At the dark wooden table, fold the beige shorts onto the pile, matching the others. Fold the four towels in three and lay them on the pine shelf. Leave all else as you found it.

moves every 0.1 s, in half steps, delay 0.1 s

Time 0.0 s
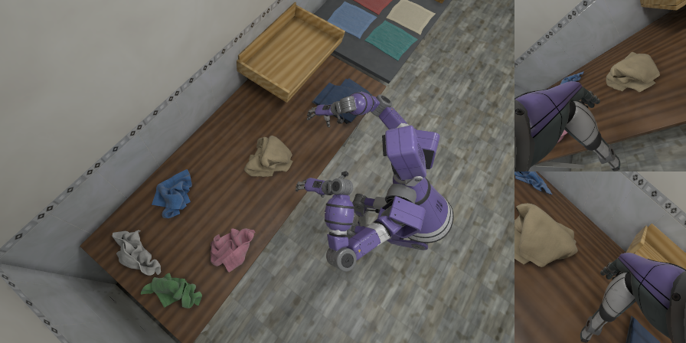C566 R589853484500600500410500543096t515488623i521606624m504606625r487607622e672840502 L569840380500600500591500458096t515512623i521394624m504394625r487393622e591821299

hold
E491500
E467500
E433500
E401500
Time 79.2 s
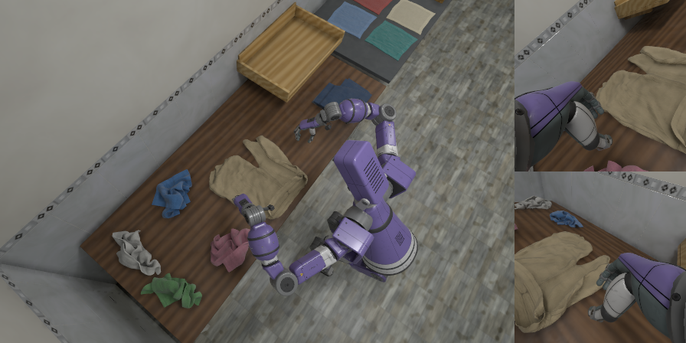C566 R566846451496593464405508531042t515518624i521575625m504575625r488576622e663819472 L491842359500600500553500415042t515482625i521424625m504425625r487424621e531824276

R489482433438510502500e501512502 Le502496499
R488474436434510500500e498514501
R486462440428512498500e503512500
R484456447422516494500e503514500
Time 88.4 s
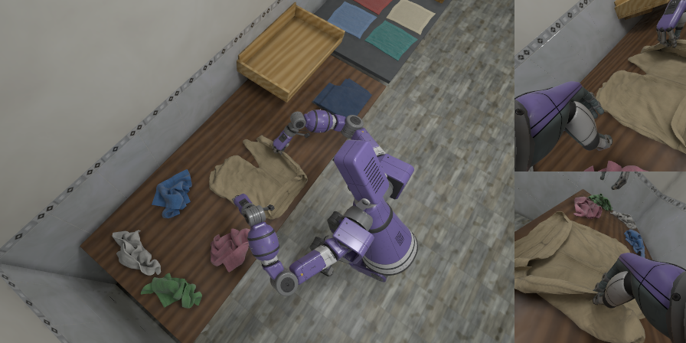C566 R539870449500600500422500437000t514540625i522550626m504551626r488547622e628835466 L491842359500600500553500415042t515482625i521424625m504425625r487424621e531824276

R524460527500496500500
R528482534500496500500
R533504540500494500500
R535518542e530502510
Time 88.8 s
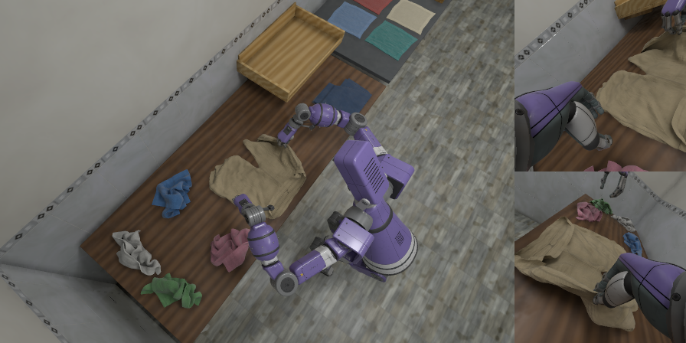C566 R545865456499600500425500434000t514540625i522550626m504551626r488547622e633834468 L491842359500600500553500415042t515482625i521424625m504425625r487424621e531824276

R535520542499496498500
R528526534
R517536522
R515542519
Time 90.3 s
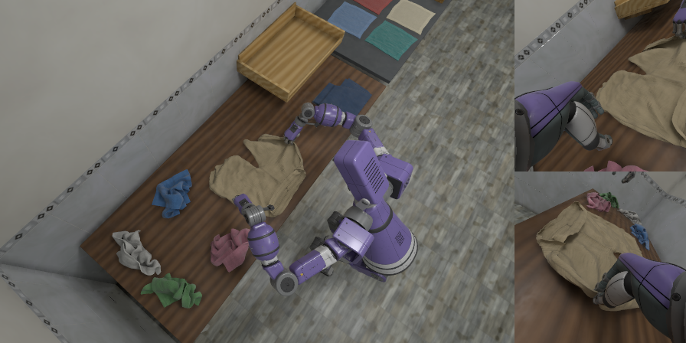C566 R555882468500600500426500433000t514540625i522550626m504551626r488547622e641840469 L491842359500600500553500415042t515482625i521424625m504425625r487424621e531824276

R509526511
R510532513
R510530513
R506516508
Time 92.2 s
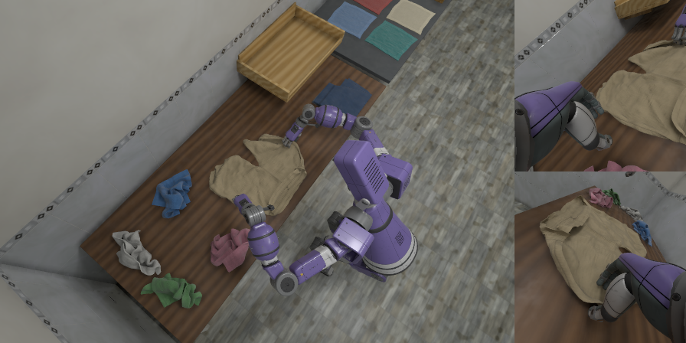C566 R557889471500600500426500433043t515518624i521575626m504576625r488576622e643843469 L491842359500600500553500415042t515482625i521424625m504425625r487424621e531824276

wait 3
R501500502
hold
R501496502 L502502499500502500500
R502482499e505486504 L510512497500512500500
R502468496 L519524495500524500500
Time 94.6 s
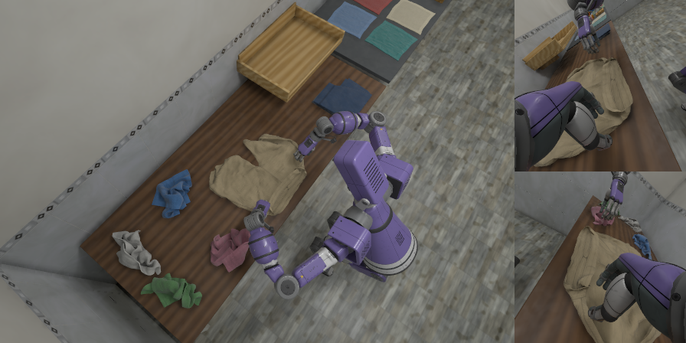C566 R571869437500600501420500440043t515518624i521575626m504576625r488576622e658835472 L515869359500600500462500408042t515482625i521424625m504425625r487424621e534831272

R500500500
L498500501500500500500
R500502500500496500500 L500502500
R496510495500486500500 L508508504500506500500
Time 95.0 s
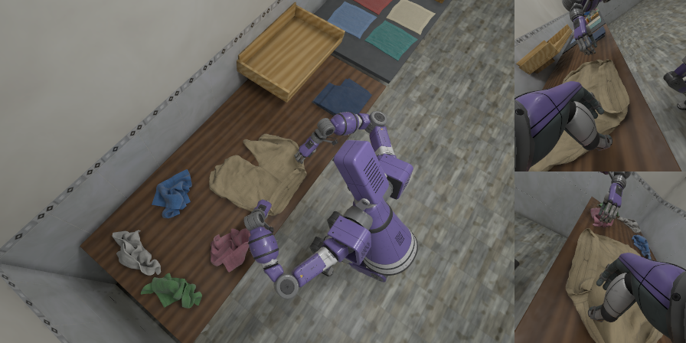C566 R571869436499600500420499440043t515518624i521575626m504576625r488576622e658836472 L515869359500600500461500408042t515482625i521424625m504425625r487424621e534831273

R494516489500474500500 L515516509500512500500
R493520488500468500500e473508498 L519520511500514500500
R494522489502468499500e473506498 L517522509500514500500
R494520489500470500500e472510496 L517520509500512500500
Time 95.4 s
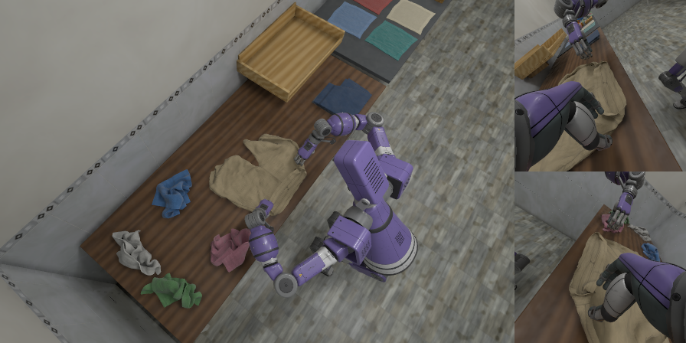C566 R569873434499600500434500425043t515518624i521575626m504576625r488576622e653837471 L518872361500600500453500412042t515482625i521424625m504425625r487424621e533832274

R493520488500468500500e469512496 L519520511500512500500
R493520491500468500500 L519520511500514500500e493502511
R493520491500470500500 L517520509500514500500
R493520488500470500500 L517520509500514500500
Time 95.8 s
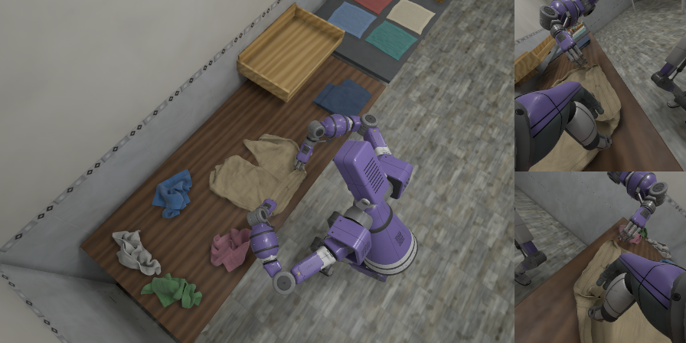C566 R568877432499600500453499411043t515518624i521575626m504576625r488576622e646840470 L522877363500600500444500417042t515482625i521424625m504425625r487424621e531833277

R494520489500470500500 L517522509500512500500
R497522492502480499500 L511522507500508500500
R499526498 L504524502
R500526500 L503526500
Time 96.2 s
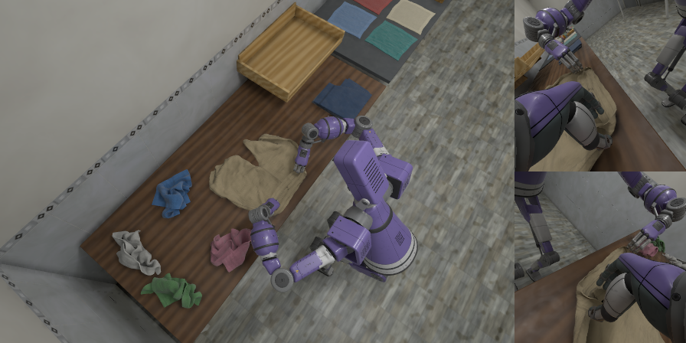C566 R567881430500600500469500405043t515518624i521575626m504576625r488576622e642842469 L525881365500600500438500421042t515482625i521424625m504425625r487424621e531835278

R500524500 L500524500
R500524500 L500524500
R500524500 L500524500
R500514500 L500514500
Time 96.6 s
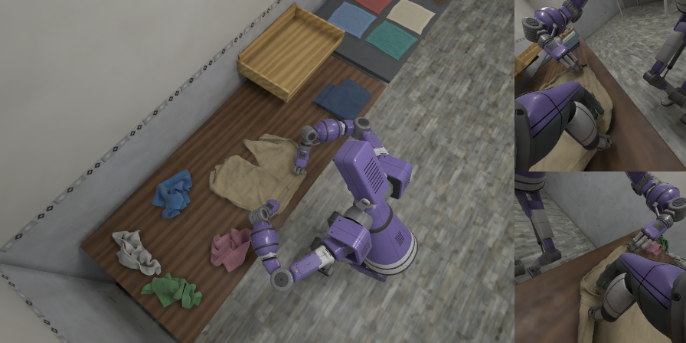C566 R567887430500600500469500405043t515518624i521575626m504576625r488576622e642845469 L525887365500600500438500421042t515482625i521424625m504425625r487424621e531837279

hold
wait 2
Rt500504500i500497500m500497500r500497500 Lt500497500i500503500m500502500r500502500
Rt500506500i500494500m500495500r500495500 Lt500495500i500505500m500505500r500505500
Rt500506500m500495500r500495500 Lt500495500i500505500
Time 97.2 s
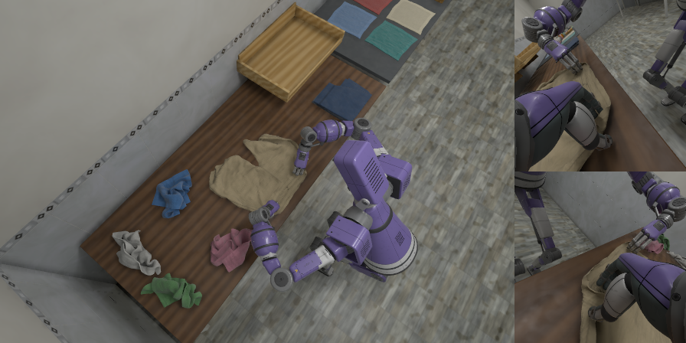C566 R567889430500600500469500405041t515518624i521575626m504575625r488575622e642846468 L525889365500600500438500421041t515481625i521425625m504425625r487425621e531837279

Rt500505500i500494500m500495500r500495500 Lt500495500i500505500m500505500r500504500
Rt500504500i500494500m500495500r500495500 Lt500495500i500505500m500505500r500504500
Rt500504500i500494500m500495500r500495500 Lt500495500i500505500r500504500
Rt500505500i500494500m500495500r500495500 Lt500495500i500506500m500505500r500504500
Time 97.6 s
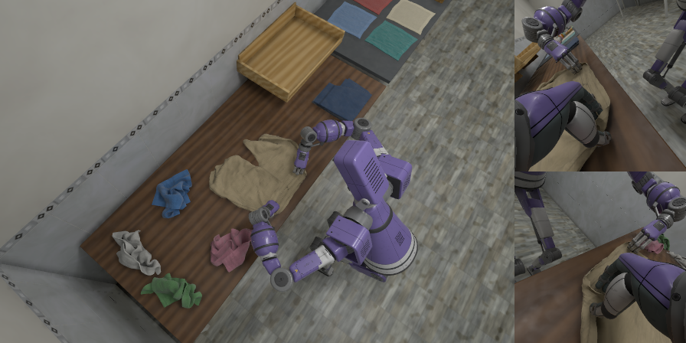C566 R567889430500600500469500405027t515525625i521566626m504568625r488568622e642846468 L525889365500600500438500421027t515475625i521432626m504433625r487431621e531837279

Rt500505500i500494500m500495500r500495500 Lt500495500i500506500m500505500r500505500
Rt500505500i500494500m500494500r500495500 Lt500495500i500506500
Rt500505500i500494500m500494500r500495500 Lt500495500i500506500m499505500r500505500
Rt500505500i500493500m500494500r500495500 Lt500495500i500506500m499505500r500505500
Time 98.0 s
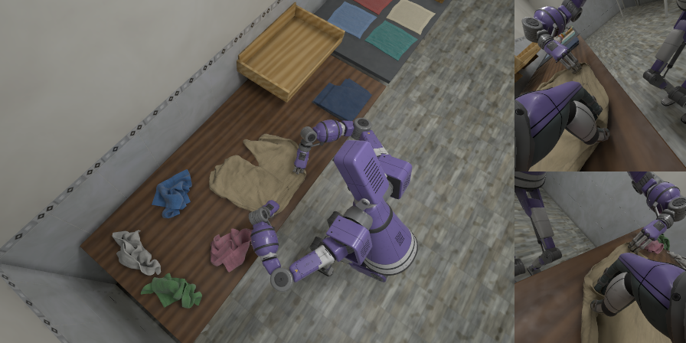C566 R567889430500600500469500405016t515530625i521560626m504563626r488563622e642846468 L525889365500600500438500421016t515469625i521439626m505438625r487435621e531837279

Rt500505500i500493500m500494500r500495500 Lt500495500i500506500m500505500r500505500
Rt500506500i500493499m500493499r500495500 Lt500494500i500506500m500505500r500505500
Rt500506500i500492498m500493499r500494500 Lt500494500i500507500m500505500r500505500
Rt500506500m501492499r500494500 Lt500494500i500507499m500505500r500506500
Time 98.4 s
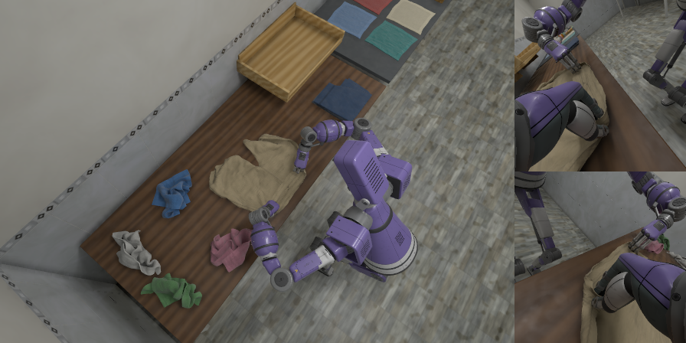C566 R567889430500600500469500405003t515536625i521552626m503556626r487556622e642846468 L525889365500600500438500421003t515463625i521446626m504444625r487441622e531837279

Rt500508499m501493499r500494500 Lt500493500i500507498m500506500r500506500
Rt500505499m500492499r500494500 Lt500491499m500506500r500506499
Rt500512496i499494498m500495497 Lt500496499i500504499m500506500r501507499
Rt502524491i498486495m501492495 Lt501484494i499510496m501505497r501508499
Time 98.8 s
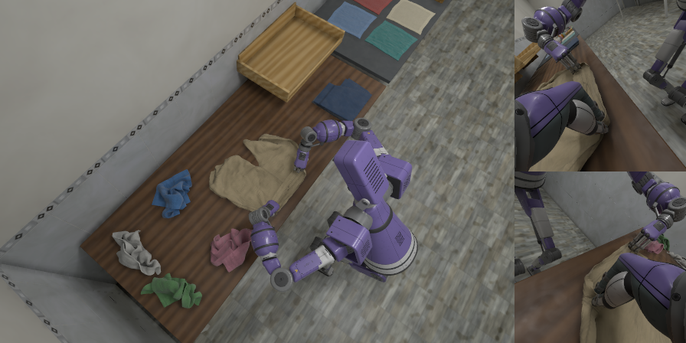C566 R567889430500600500469500405001t515537626i522552626m503553628r487549622e642846468 L525889365500600500438500421000t515462626i521448626m503449627r487446622e531837279

Rt503535484i497480491m501490493 Lt503470488i498518492m501509495
R500502500t504536483i497478490 Lt504460482i497522489m501511493
Rm501490495
Li498523489m502510495
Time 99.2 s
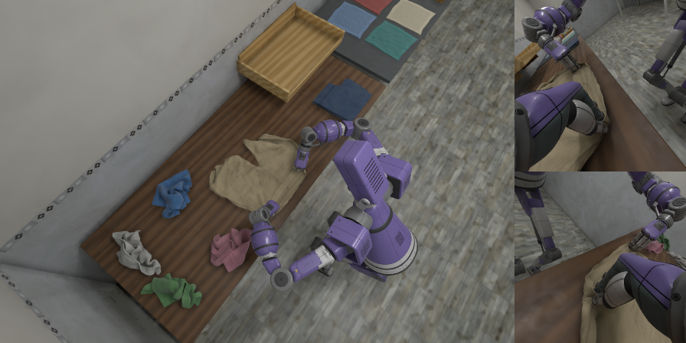C566 R567889430500600500469500405000t516539625i522552626m503550625r487547622e642846468 L525889365500600500438500421000t514460626i520448626m503451626r488452622e531837279

Rt503535483
hold
hold
hold
R505482504500510500500 L496482501500498500500
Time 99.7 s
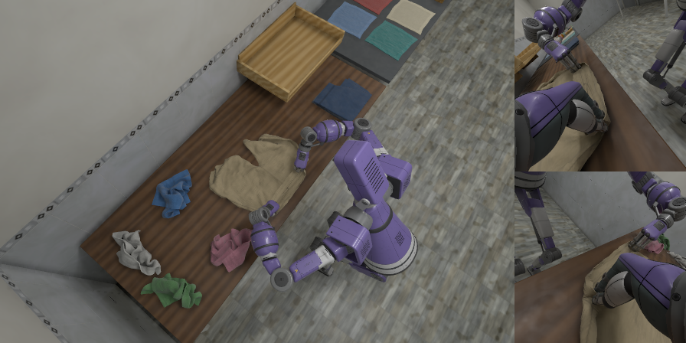C566 R567889430500600500469500405000t516539625i522552626m504548625r487547622e642846468 L525889365500600500438500421000t515459626i522448626m502451626r488453622e531837279

R511462504498520501500 L491464502500496500500
R514456505498522501500e531474511 L491456502500494500500
R511454507500522500500 L488454504
R495444516504522505500 L478446514504494505500
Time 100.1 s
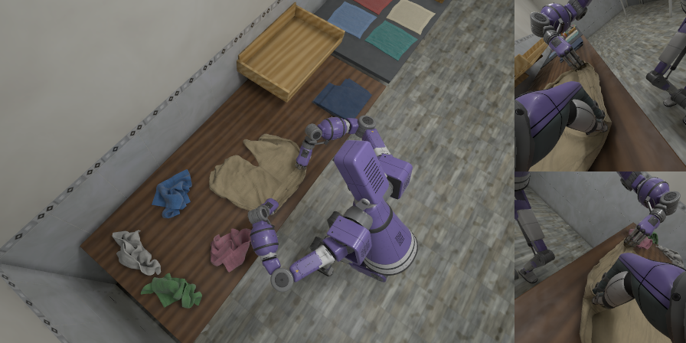C566 R569880431499600500455500411000t516539625i522552626m504548624r487547622e648841470 L523880365500600500441500419000t515458626i522448626m503451626r488453622e530835279

R481436525505520509500 L468436524508492507500
R474434528504518512500 L464432525509492508500
R472432529507518512500 L464432525509494511500e487478520
R474432528507518512500 L464432528510494513500
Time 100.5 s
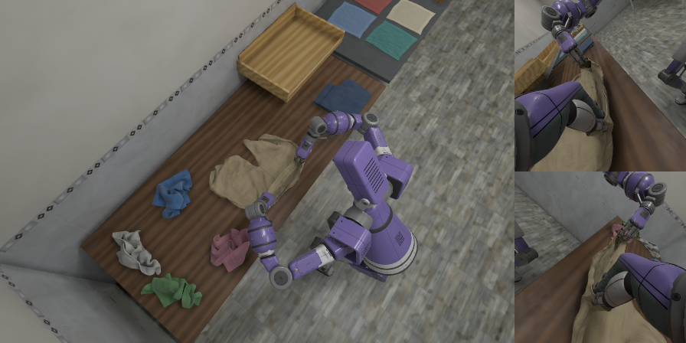C566 R564865437492600505442499419000t516539625i522552626m504548624r487547622e649835471 L515865371493600506445501416000t515458626i522448626m503451626r488453622e528832283

R475434527507518512500 L464434528510492510500
R474434528507518512500 L465434527510492510500
R472432529507518512500e494466502 L464432525509492511500
R474432528507518512500r500499499 L462432527509492511500
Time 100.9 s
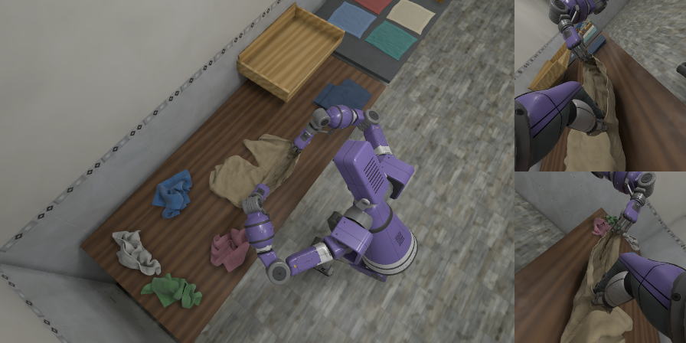C566 R558850444484598512432497427000t516540625i522552626m504548624r487548623e647829472 L507850377485598513450503413000t515458626i522447626m503451626r488452622e525829288

R475436527507516512500 L466438524509494511500
R485460517503510508500 L479460516505496506500
R495488506 Lr501506497
hold
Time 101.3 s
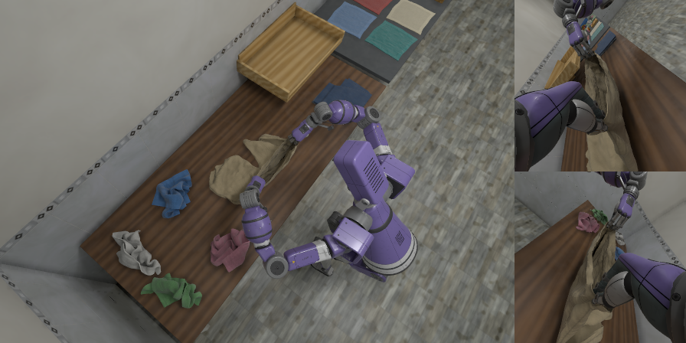C566 R554841447479597516426495432000t516540625i522552626m504548625r487549622e646825472 L502841381480597516452504412000t515458625i522447626m503451626r487451623e523826293

Rr502494497
hold
hold
hold
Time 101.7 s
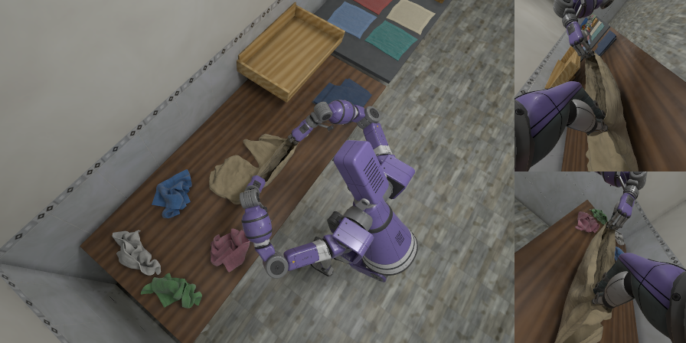C566 R554841447479597516426495432000t516540625i522552626m504548625r488547621e645825472 L502841381480597516452504412000t515458625i522447626m503451626r488452622e523826293

Rr500497498
hold
hold
hold
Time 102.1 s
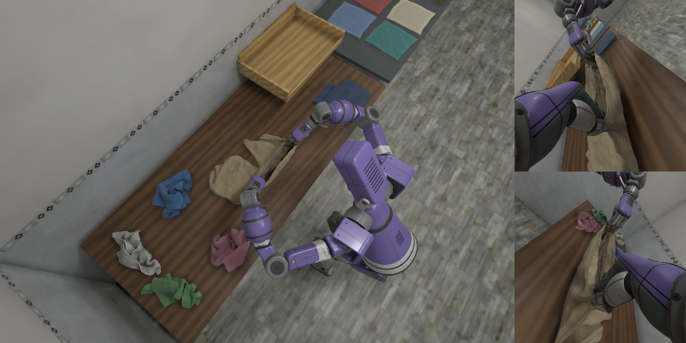C566 R554841447479597516426495432000t516540625i522552626m504548625r488547621e645825472 L502841381480597516452504412000t515458625i522447626m503451626r488452622e523826293

hold
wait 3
R503500500 L498498497
R503490500e496504498 L498490497e501500502
R503478500e492502496 L500478497501498502500e501496504
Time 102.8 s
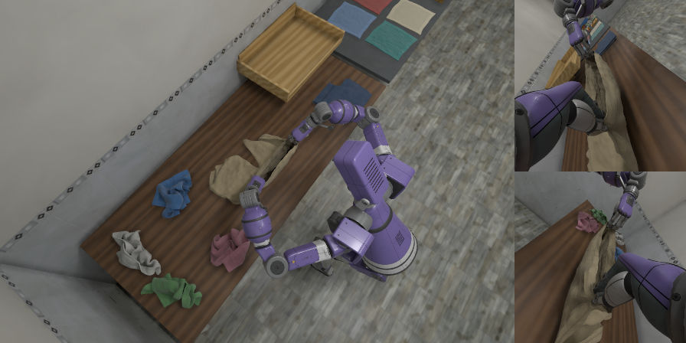C566 R554841447479597516426495432000t516540625i522552626m504548625r487547621e645825472 L502840381480597516452504412000t515458625i522447626m503451626r488452622e523826293

R501466502501502502500e491494495 L500466497e502492509
R503458500e489484493 L500456497e501484514
R503450500e489474493 L500450497500500500500e501474514
R501456502e491472492 L500458497e503472510
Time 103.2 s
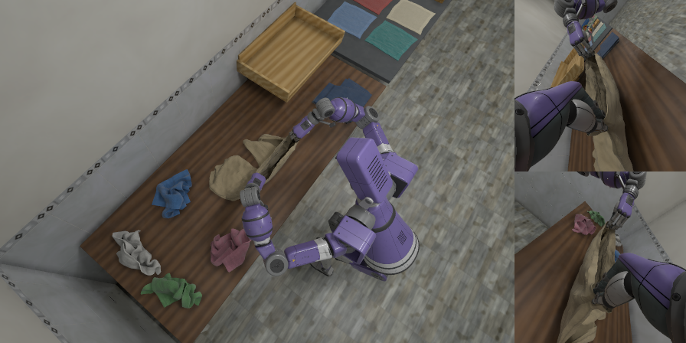C566 R554830447478596516426495433000t516540625i522552626m504548625r487547621e642821470 L503830381479596517452505412000t515458625i522447626m503451626r488452622e523822297

R501460502e494472492 L499460498e503472508
R501456502e495468494 L499456498e503468508
R503460500e498468494 L500460497e504468505
R503462500e498468494 L500462497e504470505
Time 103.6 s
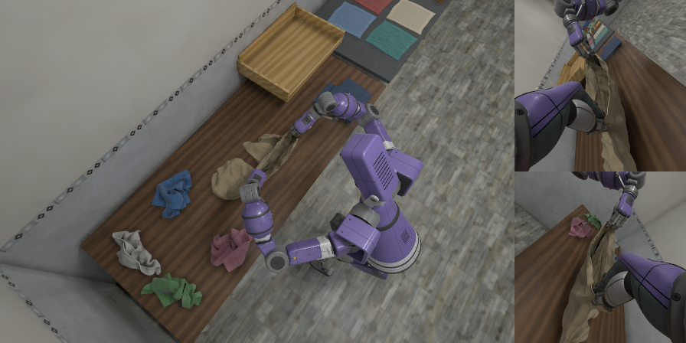C566 R554821447478596516426495433000t516540625i522552626m504548625r487547621e641816469 L503821381479596517452505412000t515458625i522447626m503451626r488452622e524817298

R501464502e498470494 L499462498e504470505
R501468502e499472493 L499468498e505472504
R503468500501500502500e501470492 L500468497e506470501
R503462500e501466492 L500462497e507466502
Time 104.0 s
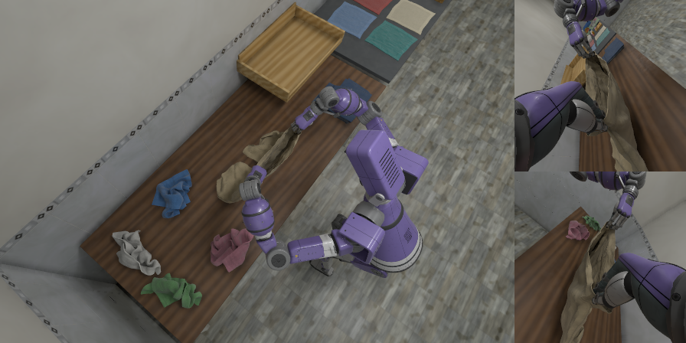C566 R554812447478596517426495433000t516540625i522552626m504548625r487547621e641807467 L503812381479596517452505412000t515458625i522447626m503451626r488452622e525808300

R503460500e500462490 L500460497501498502500e507464502
R501462502e499462488 L499460498e510462503
R501462502e500462487 L499460498e509460505
R501460502e500460487 L500460497e511460507
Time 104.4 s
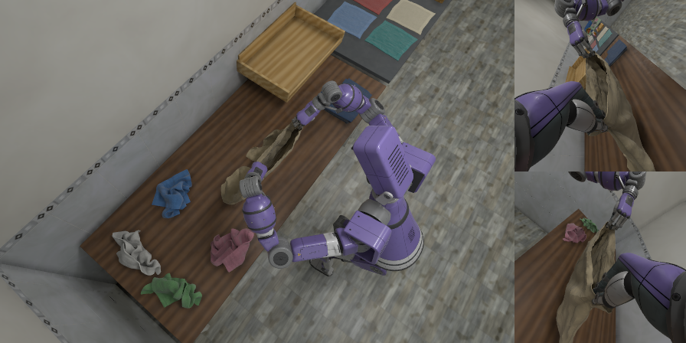C566 R554803447477596517426495433000t516540625i522552626m504548625r487547621e640801465 L503803381478596517453505412000t515458625i522447626m503451626r488452622e526802301

R501464502e501462484 L500464497e511462507
R501474502500500497500e502468483 L499474498499500498500e513466507
R500488503e504478482 L497488500e516474505
R500502503498500497500e500494487 L497502500497500500500e511492507
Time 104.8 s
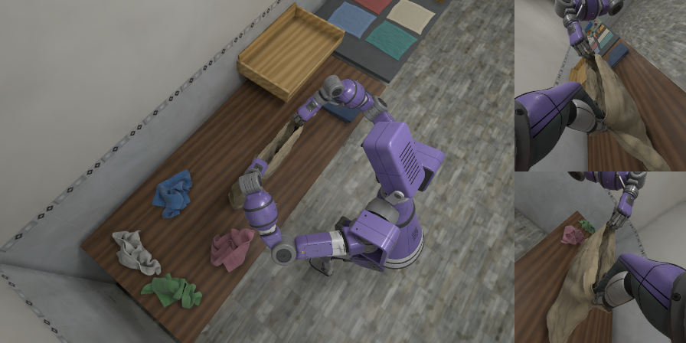C566 R554795447478596517426495432000t516540625i522552626m504548625r487547621e640791461 L503795381479596517452505412000t515458625i522447626m503451626r488453622e529792303

R500510503e498508494 L497510500
R501512502 L499510498499498498500
hold
hold
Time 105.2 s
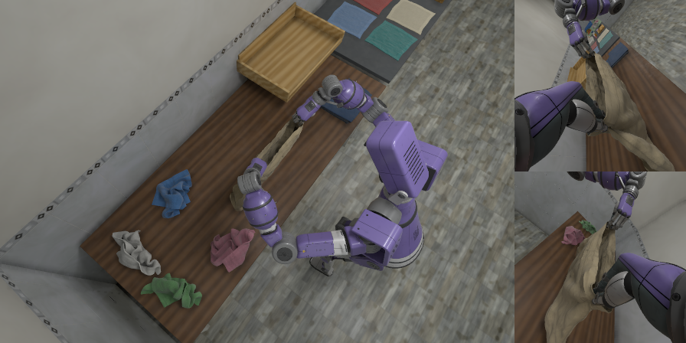C566 R554797447479597516426495432000t516540625i522552626m504548625r487547621e640792460 L502797381480597516453505412000t515458625i522447626m503451626r488453622e530792304

hold
hold
L499500498
hold
hold
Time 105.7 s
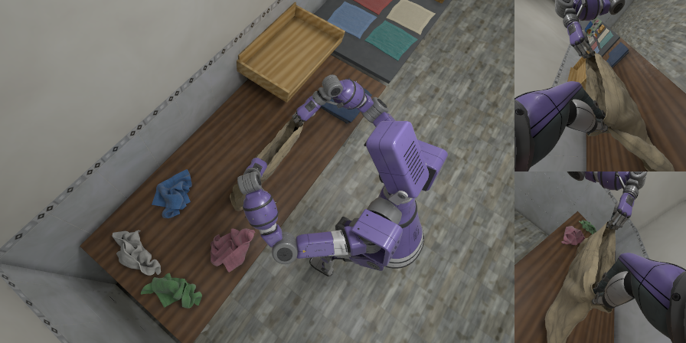C566 R554797447479597516426495432000t516540625i522552626m504548625r487547621e640792460 L502797381480597516453505412000t515458625i522447626m503451626r488453622e530792304

hold
hold
hold
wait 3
R485478514503504508500 L483478511505496506500
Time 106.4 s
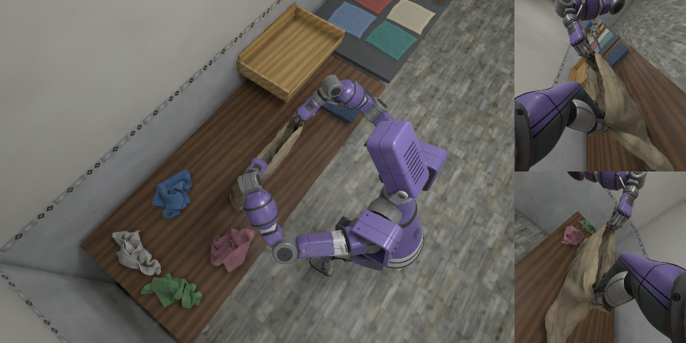C566 R554797447479597516426495432000t516540625i522552626m504548625r487547621e640792460 L502796381480597516453505412000t515458625i522447626m503451626r488453622e530792304

R468458527508508514500 L466458524511494511500
R462450532508510517500 L458450530514492512500
R461450535508510517500 L458452530514490512500
R461450535509510518500 L459450529515490513500
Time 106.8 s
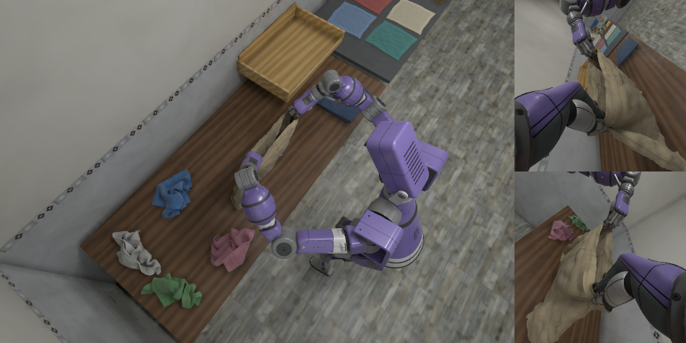C566 R545786454470593522423490437000t516540625i522552626m504548625r487548621e635787459 L494787388471593524457510410000t515458625i522447626m503451626r488452622e529787310

R463450534511508517500 L459450529515490513500
R462450532511508517500 L459450529514490515500
R461450535509510518500 L456450529514490515500
R461452535509510518500 L456452529515490513500
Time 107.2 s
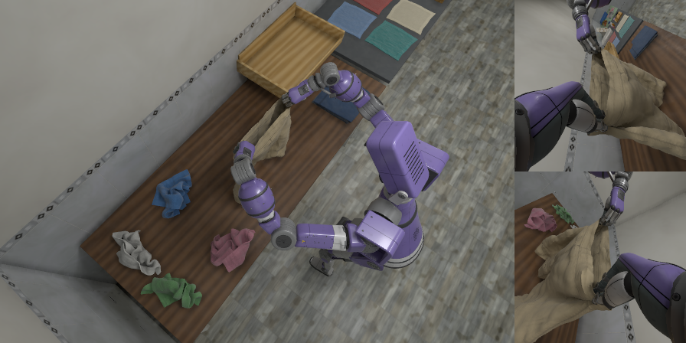C566 R537777460461587529422485440000t516540625i522552626m504548625r487548621e631783458 L486777395462587531460515409000t515458625i522447626m503451626r488452622e528783315

R464454533508510517500 L460454526514490512500
R479470522506508511500 L474470515509492508500
R495490509504504505500
L495498496
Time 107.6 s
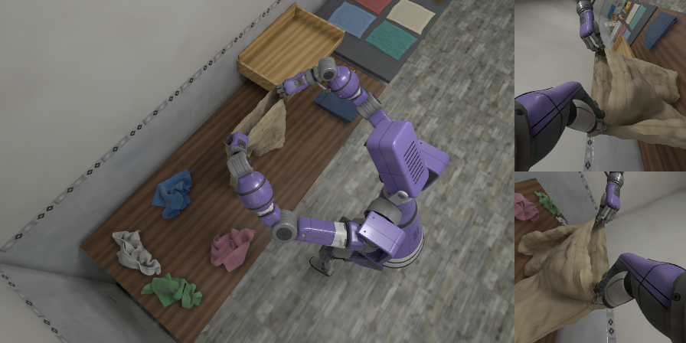C566 R531769465455582535420480443000t516540625i522552626m504548625r487549622e627778455 L480769400455582535464519409000t515458625i522447626m503451626r488451622e529778321

R504500505
hold
hold
hold
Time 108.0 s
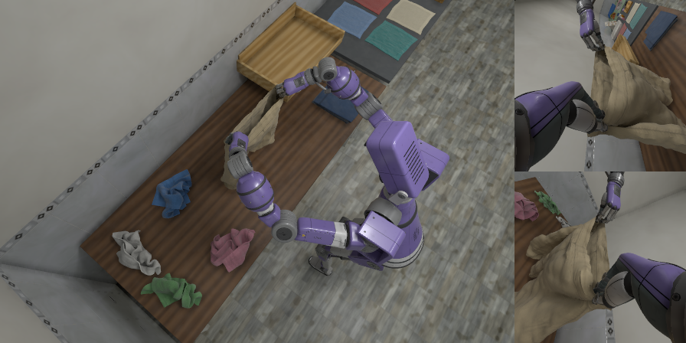C566 R531769465455582535420480443000t516540625i522552626m504548625r487549622e627778455 L480769400455582535464519409000t515458625i522447626m503451626r488451622e529778321

hold
B501501500
B508505500
B521512500
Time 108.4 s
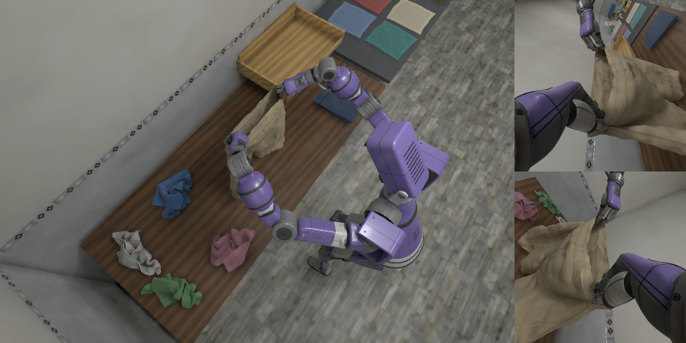C566 R530768465454582535420480443000t516540625i522552626m504548625r487549622e626778456 L479768400455582535464519409000t515458625i522447626m503451626r488451622e527778321

B534520499
B542525499
B544526499
B538523500
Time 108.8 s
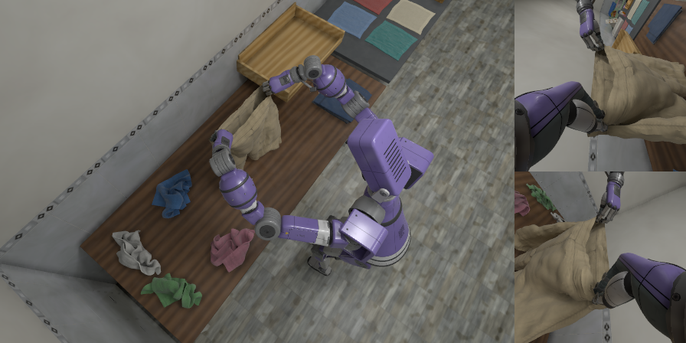C566 R513769467455582535420480443000t516540625i522552626m504548625r487549622e612778457 L461769403455582535464519409000t515458625i522447626m503451626r488451622e514778323

B527516500
B512507500
hold
hold
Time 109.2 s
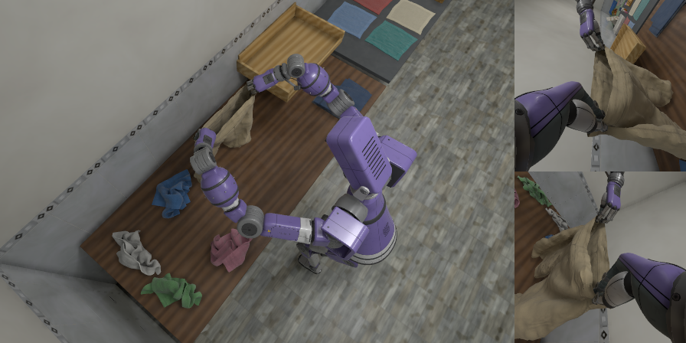C566 R500769469455582535420481443000t516540625i522552626m504548625r487549622e598778459 L449769404455582535463519409000t515458625i522447626m503451626r488451622e499778325

hold
hold
hold
hold
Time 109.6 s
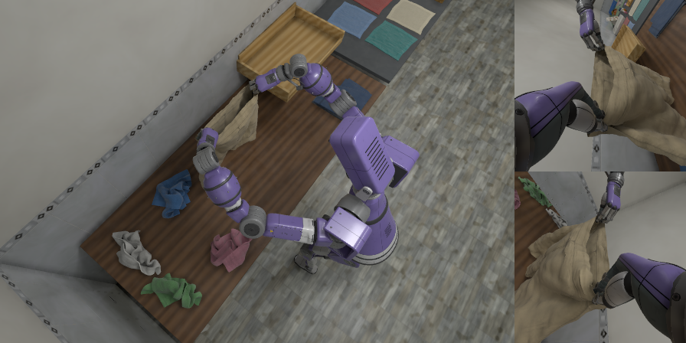C566 R502769469455582536420480443000t516540625i522552626m504548625r487549622e598778459 L450769404455582535463519409000t515458625i522447626m503451626r488451622e500778325

hold
hold
L496502495
R500500500500500500500 L500500500500500500500
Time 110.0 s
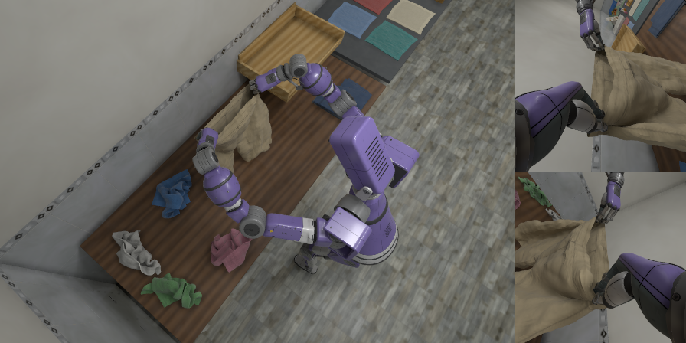C566 R502768469455582536420480443000t516540625i522552626m504548625r487549622e598778459 L451769404455582535463519409000t515458625i522447626m503451626r488451622e500778325

R500500500
hold
hold
hold
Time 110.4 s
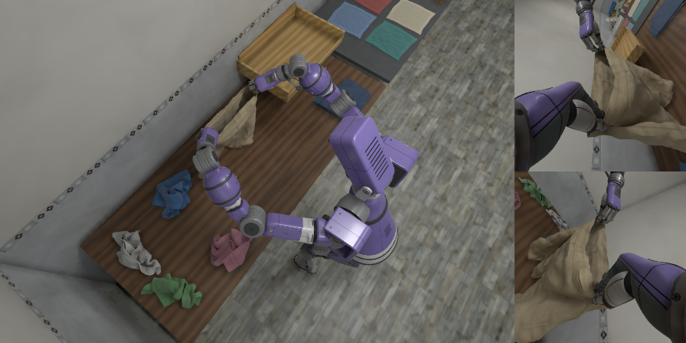C566 R502768468454582535420480443000t516540625i522552626m504548625r487548621e598778459 L451768404455582535463519409000t515458625i522447626m503451626r488452622e500778325

hold
R493504523502504506500 L485504517507496502500
R480506543503506513500 L475506537513492507500
R476510554505508516500 L472508545515492509500
